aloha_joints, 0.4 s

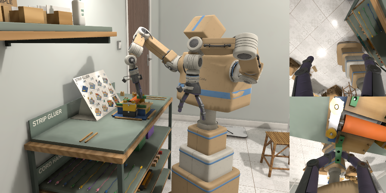R joints -32 142 33 118 -51 43 -68, 311 -291 965, -20 17 -97, -66 -75 1, 10, tips 0 -12 146, 0 15 146. L joints 126 27 -106 101 -84 29 -108, 392 221 995, 0 0 -100, 0 -100 0, 126, tips 0 75 146, 0 -74 147. Torso joints 440. Base. Camera 1227 998 1354, -57 -78 -24, -80 59 -1
[2.194, 0.463, -1.851, 1.760, -1.470, 0.507, -1.892, 1.00, 0.000, 0.075, 0.146, 0.000, -0.074, 0.147, -0.566, 2.484, 0.578, 2.054, -0.886, 0.752, -1.183, 0.08, 0.000, -0.012, 0.146, 0.000, 0.015, 0.146, 0.440, 0.000, 0.000, 0.000]

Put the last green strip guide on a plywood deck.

[2.195, 0.465, -1.849, 1.765, -1.470, 0.507, -1.889, 1.00, 0.000, 0.075, 0.146, 0.000, -0.074, 0.147, -0.563, 2.482, 0.579, 2.058, -0.887, 0.751, -1.181, 0.00, 0.000, 0.000, 0.140, 0.000, -0.004, 0.138, 0.440, -0.022, -0.013, -0.131]
